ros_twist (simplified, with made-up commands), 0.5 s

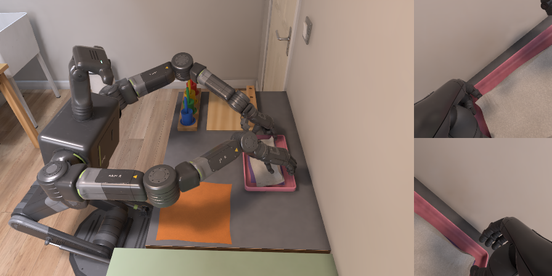R 775 25 76, 22 5 -97, 95 20 23, 43, tips 15 18 124, 21 76 125, 4 76 125, -13 77 122, -28 78 110. L 726 244 26, 8 1 -100, -99 -7 -8, 56, tips 15 2 125, 15 -94 126, 6 -44 73, -10 -40 65, -22 -39 59. Base. Camera 633 -726 891, -12 73 -67, 99 14 -4

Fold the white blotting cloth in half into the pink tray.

right_twist: {linear: {x: 0.000, y: 0.000, z: 0.000}, angular: {x: 0.00, y: 0.00, z: 0.00}}
right_gripper: {position: 0.044}
right_thumb: {thumb_x: 0.000, thumb_y: 0.000, thumb_z: 0.000}
right_index: {index_x: 0.000, index_y: 0.000, index_z: 0.000}
right_middle: {middle_x: 0.000, middle_y: 0.000, middle_z: 0.000}
right_ring: {ring_x: 0.000, ring_y: 0.000, ring_z: 0.000}
right_little: {little_x: 0.000, little_y: 0.000, little_z: 0.000}
left_twist: {linear: {x: 0.006, y: 0.001, z: 0.000}, angular: {x: 0.00, y: -0.02, z: 0.00}}
left_gripper: {position: 0.015}
left_thumb: {thumb_x: 0.002, thumb_y: -0.049, thumb_z: -0.002}
left_index: {index_x: 0.003, index_y: 0.049, index_z: -0.003}
left_middle: {middle_x: 0.000, middle_y: 0.000, middle_z: -0.005}
left_ring: {ring_x: 0.000, ring_y: 0.000, ring_z: -0.004}
left_little: {little_x: -0.001, little_y: 0.000, little_z: -0.006}
cmd_vel: {linear: {x: 0.000, y: 0.000}, angular: {z: 0.000}}
